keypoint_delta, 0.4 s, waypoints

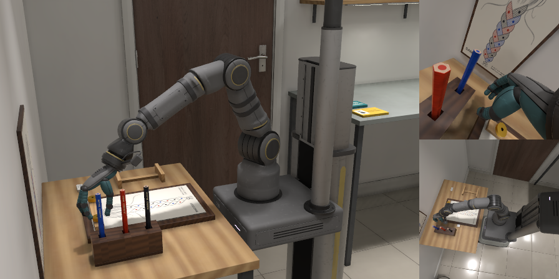R -277 523 992, 8 97 -23, -94 0 -35, 28, tips 12 19 105, 18 59 105, 3 60 106. Base. Camera 613, 0 32 95, 100 1 0

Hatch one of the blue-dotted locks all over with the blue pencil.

R509505474502498496502499497t501500500i501501500m500501500 B500500500
